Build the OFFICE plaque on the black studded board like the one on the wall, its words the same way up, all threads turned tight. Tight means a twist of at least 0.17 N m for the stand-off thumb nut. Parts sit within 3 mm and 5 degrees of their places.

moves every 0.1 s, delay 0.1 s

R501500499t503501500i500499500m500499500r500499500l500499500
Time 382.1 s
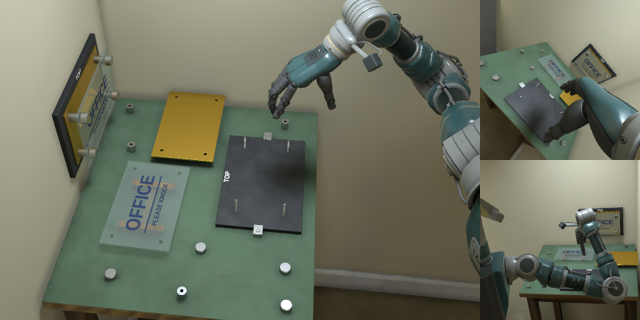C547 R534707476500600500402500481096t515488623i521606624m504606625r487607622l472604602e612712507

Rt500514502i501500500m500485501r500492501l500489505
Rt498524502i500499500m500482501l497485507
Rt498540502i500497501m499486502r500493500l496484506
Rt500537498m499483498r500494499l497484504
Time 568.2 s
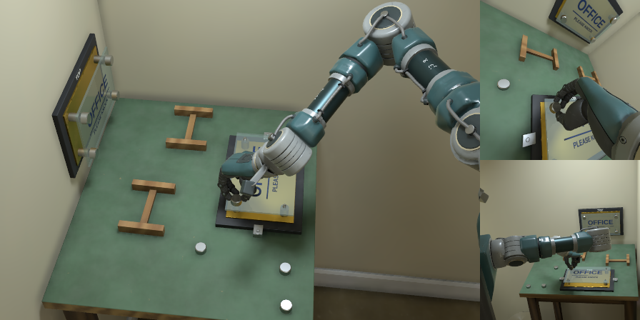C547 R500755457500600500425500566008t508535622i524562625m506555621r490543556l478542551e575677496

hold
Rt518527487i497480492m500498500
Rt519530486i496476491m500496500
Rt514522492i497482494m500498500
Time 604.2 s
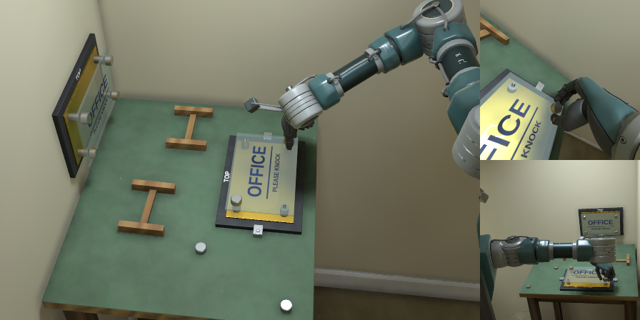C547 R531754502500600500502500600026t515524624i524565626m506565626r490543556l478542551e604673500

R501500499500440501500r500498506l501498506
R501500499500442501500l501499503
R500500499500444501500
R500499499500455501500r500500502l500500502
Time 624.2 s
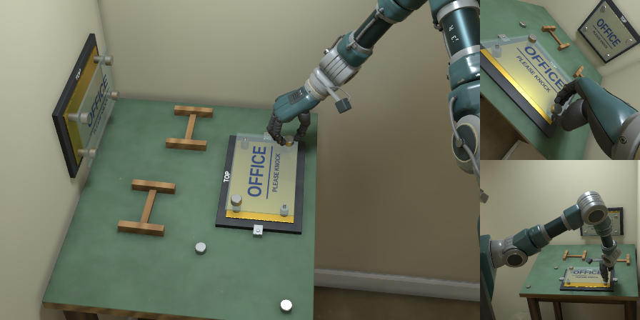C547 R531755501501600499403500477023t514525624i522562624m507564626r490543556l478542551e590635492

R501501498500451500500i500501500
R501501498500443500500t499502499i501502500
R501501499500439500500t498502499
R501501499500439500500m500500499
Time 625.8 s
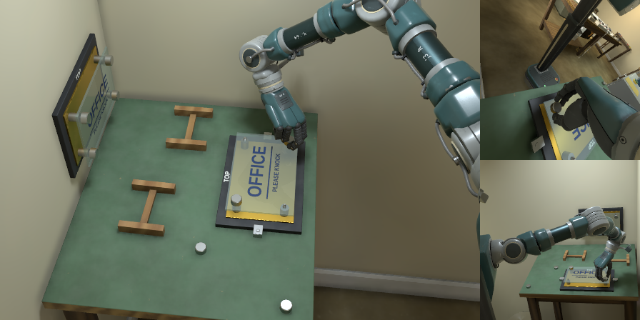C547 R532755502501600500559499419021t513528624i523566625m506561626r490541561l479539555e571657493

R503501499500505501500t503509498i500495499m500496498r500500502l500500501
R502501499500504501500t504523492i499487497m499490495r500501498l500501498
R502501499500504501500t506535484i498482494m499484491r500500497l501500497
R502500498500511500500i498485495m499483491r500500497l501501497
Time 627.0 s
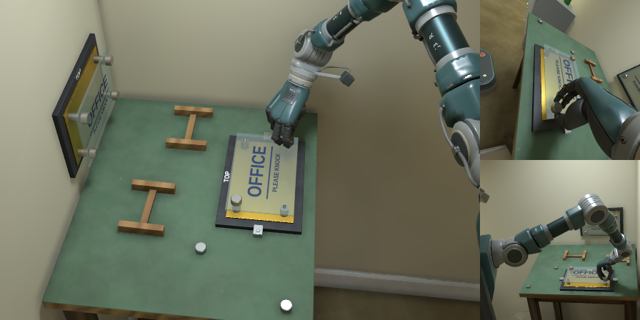C547 R532756502502600499433501426013t509532623i524562624m504558624r490541558l479540553e578641492

R501499498500546501500
R501499497500534501500
R500499497500528501500i497485494m502486493r499501499
R500499497500527500500e526506506
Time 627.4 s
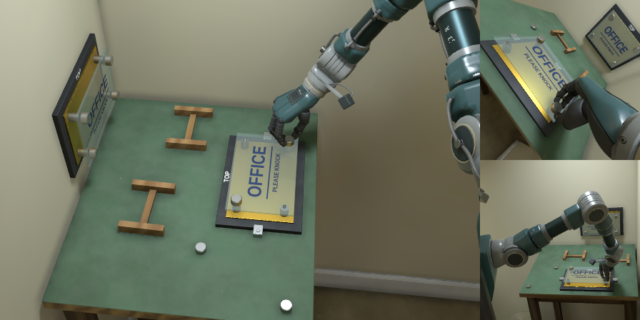C547 R532755502501600500403501475013t510532623i524562625m504558624r490542556l478541551e588635492

R500499498500523500500
R501499496499517500500
R502499495499512500500
R502499496499510500500
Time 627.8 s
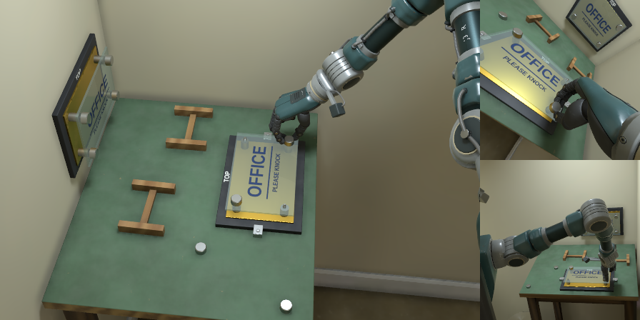C547 R531755502501600500400501503014t511532623i524562625m508558625r490542556l478541551e600638494

R502500495499509500500
R502500494499509500500e531529505
R502501493499509500500e525527503
R502501493499509499500e517522502
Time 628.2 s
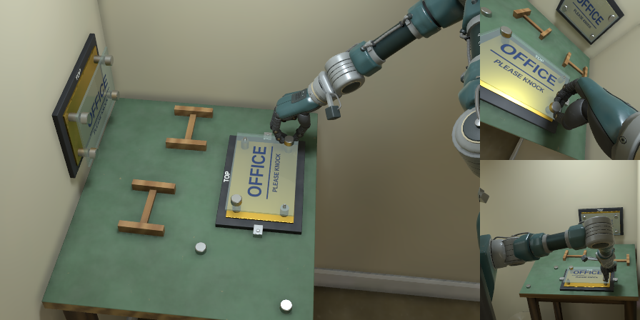C547 R531755502500600500401500515014t512532623i524563625m509559625r490542556l478541551e614648496

R502501493499509499500e510515501
R501501493499509499500
R501501493499508500500
R501501494499508500500
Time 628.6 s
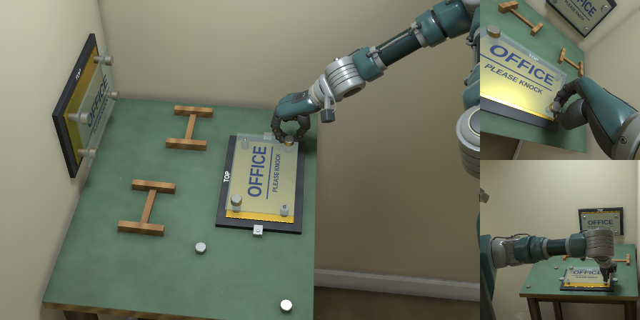C547 R531755502501600501404500526014t512532623i524563625m509559625r490542556l478541551e621656496

R501501494498509500500t510533485i497483493r500501500e499506501
R501501494498509499500
R501501493498517499500
R501502493499535499500
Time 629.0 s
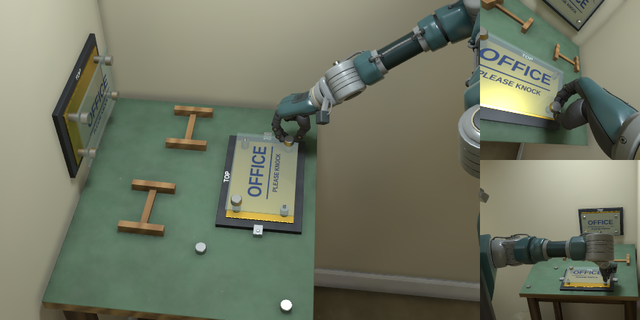C547 R531755503500600500407500538014t512532623i523563625m509559625r490543556l478541551e623658496

R501502493499551499500
R500502494499559500500
R499502494499560500500
R499502495499561499500
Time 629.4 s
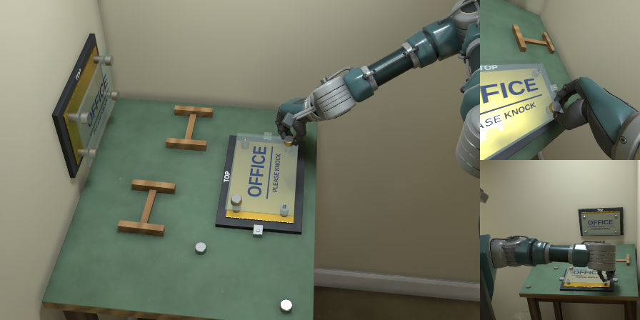C547 R532755502500600500444500583014t512532623i523563625m509559625r490543556l478541551e619669498

R498502495499558499500t511533485
R498501496499551499500
R498501497499545500500e461505498
R498501497499543500500
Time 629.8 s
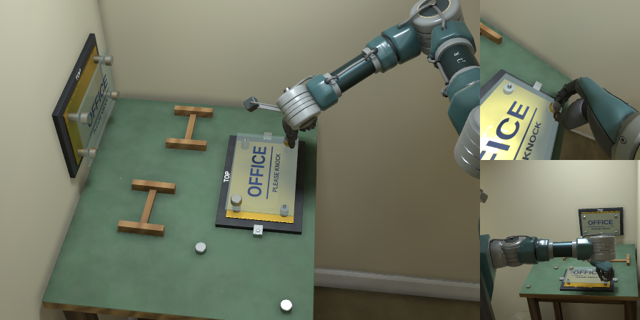C547 R532755502500600500526500596014t511532623i523562624m509559625r490543556l478541551e599672500

R498501498500543500500
R498501498500542500500
R498501498500536500500t514534484i498484494m496483492
R498501499499521500500
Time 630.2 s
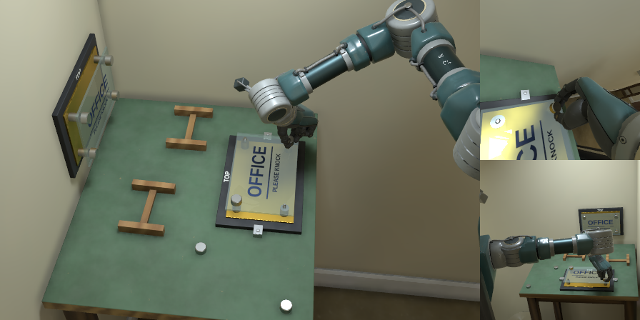C547 R532755501500600500575500566014t510532623i523562624m509559625r490543556l478541551e587672499

R499500499499508500500
Ri497483493m500489494
Ri496482493m501492496
hold
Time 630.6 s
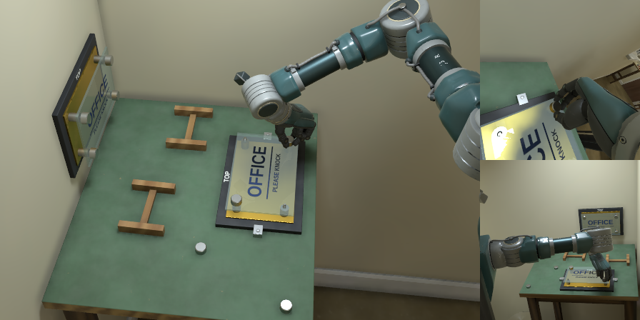C547 R531755501500600500582500557011t511533623i525563624m504554623r490543556l478541551e584672498

hold
hold
hold
R499500501500498500500t510524491i498487496m500494497
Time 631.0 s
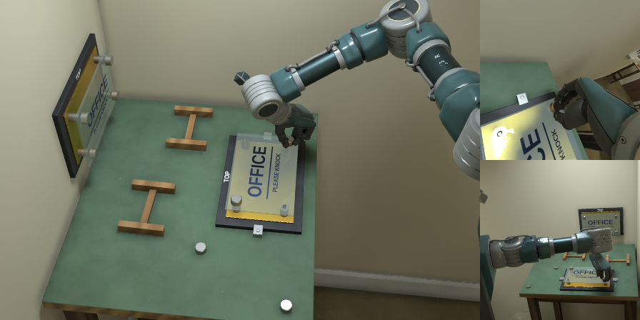C547 R531755501500600500582500557012t512533623i523563625m505555624r490543556l478541551e584672498

R499500502500493500500t503507498i499496499m500498499
R499500502500476500500t500499500i500501500m500501500
R499500502500458500500t500499500i500501500m500501500
R499500501500447500500t500499500i500502500m500502500e536504504
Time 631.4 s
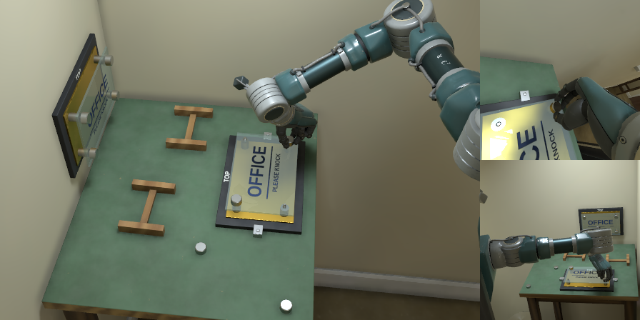C547 R531754502500600500568500573015t511530624i523564625m504556624r490543556l478541551e586672498

R499500500500444500500t501499500i500503500m500502500
R499501498500444500500t502497500i500504500m501507500r500499502l500499501
R501500497500448500500t504498500i501503500m501509500r500497503l500499503e547498499
R502500497500465499500t504499500i501501500m501509500r500497505
